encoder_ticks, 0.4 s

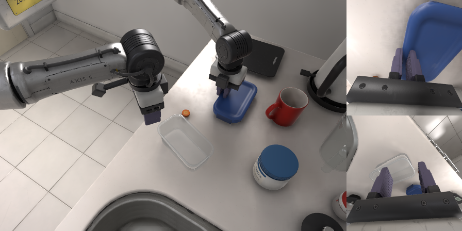R joints 90 29 -91 82 90 -90 0, 604 -153 151, 0 0 -100, -79 61 0, 52. L joints 81 4 -93 32 88 -80 -61, 707 101 35, 0 0 -100, 100 0 0, 11. Torso joints 349. Base. Camera 858 -446 657, -31 50 -81, 85 52 0
3071,2383,1018,2981,3072,1027,2048,52,2966,2091,989,2413,3050,1138,1353,11,349,0,0,2048

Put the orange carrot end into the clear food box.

3104,2282,1043,2884,3093,989,1845,52,3036,2131,974,2494,3092,1087,1389,0,349,0,0,2048
